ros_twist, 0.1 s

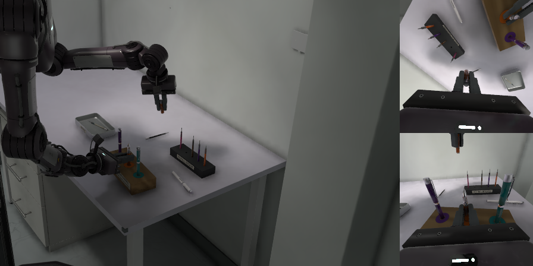R 349 96 75, 84 50 -21, 51 -86 0, 10. L 472 184 215, 17 24 -96, -96 26 -10, 11. Base. Camera 204 -1386 998, 22 85 -48, 97 -22 6

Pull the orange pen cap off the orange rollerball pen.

right_twist: {linear: {x: 0.000, y: 0.000, z: 0.000}, angular: {x: 0.00, y: 0.00, z: 0.00}}
right_gripper: {position: 0.000}
left_twist: {linear: {x: -0.056, y: 0.064, z: -0.158}, angular: {x: 0.19, y: 0.22, z: -0.93}}
left_gripper: {position: 0.000}
cmd_vel: {linear: {x: 0.000, y: 0.000}, angular: {z: 0.00}}
